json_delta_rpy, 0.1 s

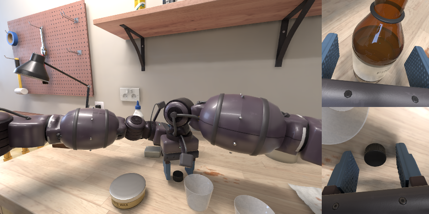R 703 96 25, -1 0 -100, -50 86 1, 54. L 840 120 74, 50 -83 -25, -86 -51 -1, 94. Camera 364 31 276, 93 32 -19, 33 -95 0

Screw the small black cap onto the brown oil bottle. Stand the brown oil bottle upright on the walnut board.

{"right": {"position": {"x": 0.2, "y": -0.1, "z": -1.7}}, "left": {"position": {"x": 1.6, "y": -3.4, "z": -2.6}}}
